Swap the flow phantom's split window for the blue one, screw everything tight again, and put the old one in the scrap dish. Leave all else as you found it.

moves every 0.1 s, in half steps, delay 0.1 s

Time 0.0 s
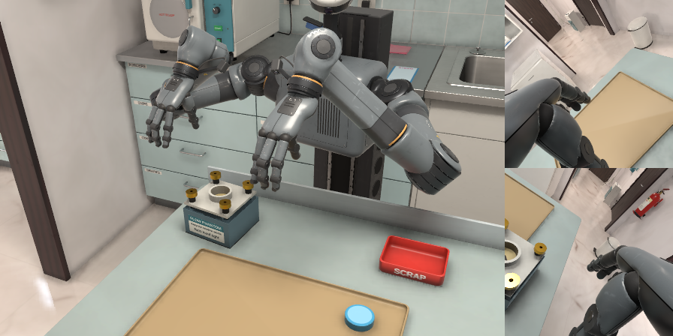C529 R453630529500600500441500420096t517487622i529606624m506607625r482607621e432641608 L512612454500600500558500581096t517513622i529394623m506393625r482393621e591628477

hold
R500496500 L500496500
R500486500e500486500 L500486500e500486500
R500472500e499470502 L500472500e500472500
R500458500e500460500 L502458501e500460500
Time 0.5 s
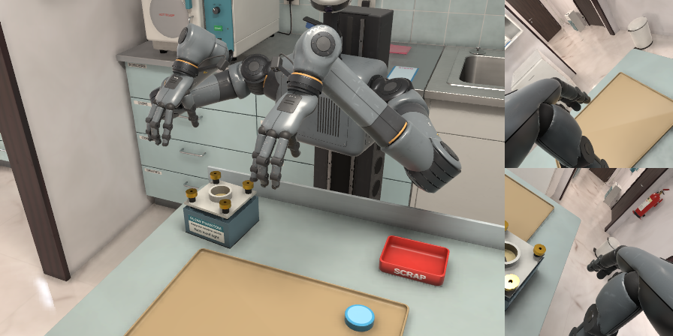C529 R453627529500600500441500420096t517487622i529606624m506607625r482607621e432639608 L512610454500600500558500581096t517513622i529394623m506393625r482393621e591627477

R501450503e500454496 L501448503e498452499
R502450501e500456496 L499450502e496454499
R500456500e501458498 L500458500e498458499
R500458500e500456500 L501458498e500458500
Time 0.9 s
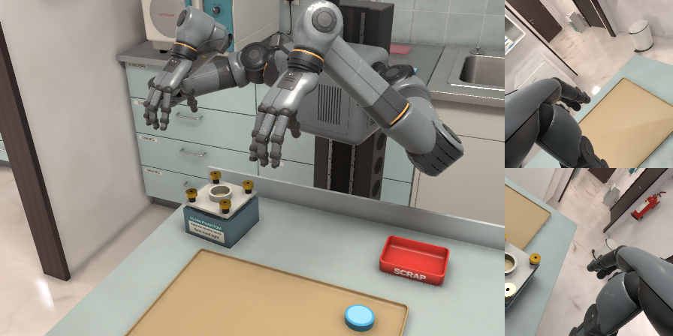C529 R453617529500600500441500420096t517487622i529606624m506607625r482607621e431630607 L512600454500600500558500581096t517513622i529394623m506393625r482393621e590617477

R500458500e500458500 L500458500e500458500
R500458500e500460500 L500458500e500458500
R500458500e500458500 L500458500e500458500
R500460500e500458500 L500458500e500458500
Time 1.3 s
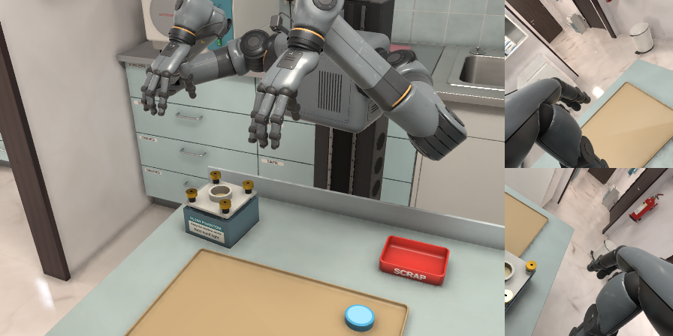C529 R453608529500600500441500420096t517487622i529606624m506607625r482607621e431621607 L512591454500600500558500581096t517513622i529394623m506393625r482393621e590608477

R500462500e500460500 L500460500e500462500
R500462500e500464500 L500464500e500464500
R500464500e501464503 L500464500e502464501
R502472501e502466507 L499472502e506468500
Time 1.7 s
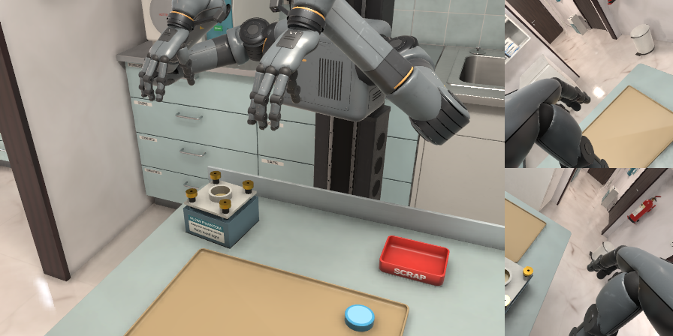C529 R453599529500600500441500420096t517487622i529606624m506607625r482607621e431612607 L512582454500600500558500581096t517513622i529394623m506393625r482393621e590599477

R502484501e502478507 L501484503e507480498
hold
hold
hold
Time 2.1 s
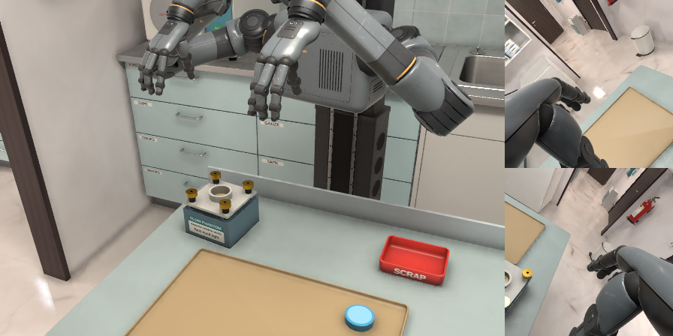C529 R453597529500600500441500420096t517487622i529606623m506607625r482607621e432607608 L512579454500600500558500581096t517513622i529394623m506393625r482393621e591595477

hold
L500498500
B496500494
B487500480
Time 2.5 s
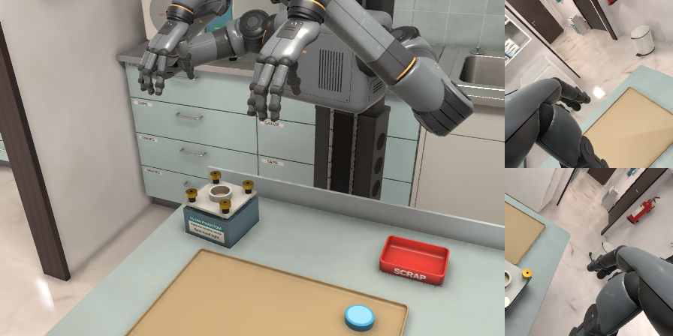C529 R453596529500600500440500420096t517487622i529606623m506607625r482607621e432607608 L512579454500600500558500581096t517513622i529394623m506393625r482393621e591595477

R500498504 L500498504 B475501461
R501496513 B465502445
L500492515 B460502438
B460502441
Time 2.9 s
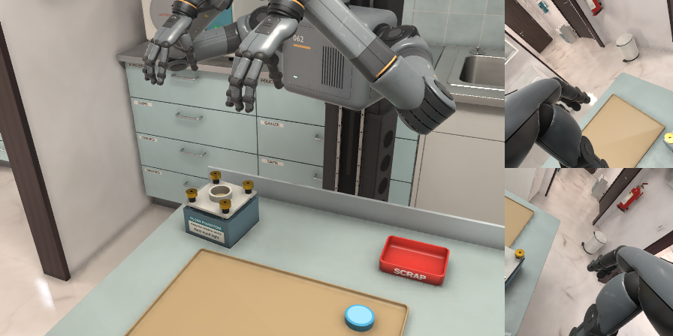C529 R452597552501600501431501428096t517487622i529606623m506607625r482607621e439607629 L501580470500600500568500573096t517513622i529394623m506393625r482393621e584595482

B465502450
B475501465
R498502488 L500504489 B489500485
L497504490
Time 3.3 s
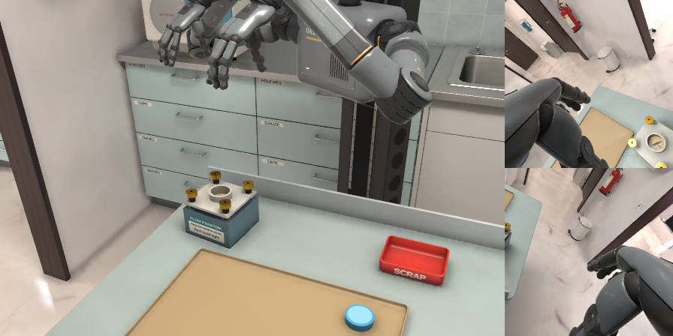C529 R456596579500600500422500438096t517487622i529606623m506607625r482607621e455607659 L493579491500600499578501563096t517513622i529394623m506393625r482393621e575595491

L496506490
R498502495
hold
hold
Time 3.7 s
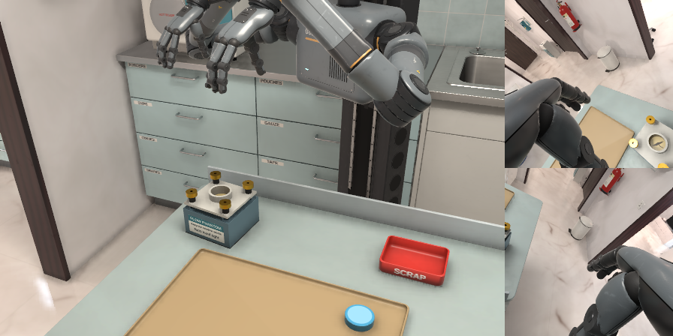C529 R455597576501600500422501437096t517487622i529606623m506607625r482607621e455607659 L493580488500600500577500564096t517513622i529394623m506393625r482393621e576595491

hold
hold
hold
hold
